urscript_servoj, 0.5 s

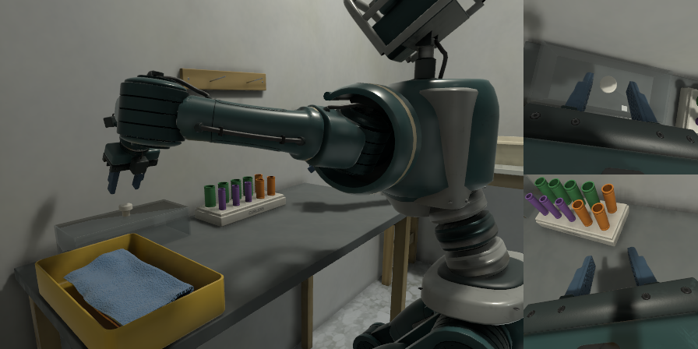R joints 85 79 -89 138 -124 45 42, 438 -197 135, 66 41 -62, 52 -86 -1, 50. L joints 114 65 -113 96 -99 58 35, 581 376 157, 57 1 -82, 1 -100 0, 50. Torso joints 287. Base. Camera -237 741 345, 68 -70 -20, -72 -69 -2
servoj([1.4791, 1.3797, -1.5481, 2.4106, -2.1719, 0.7776, 0.7346]) # right
rq_move(139) # right
servoj([1.9847, 1.1284, -1.9678, 1.6686, -1.7364, 1.0173, 0.6176]) # left
rq_move(138) # left
set_torso([0.287])
set_base([0.000, 0.000, 0.0000])

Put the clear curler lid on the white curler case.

servoj([1.4416, 1.5364, -1.5834, 2.3575, -1.9118, 0.5189, 0.2877]) # right
servoj([1.9851, 1.1282, -1.9681, 1.6691, -1.7374, 1.0180, 0.6187]) # left
set_base([0.000, 0.000, -0.0002])
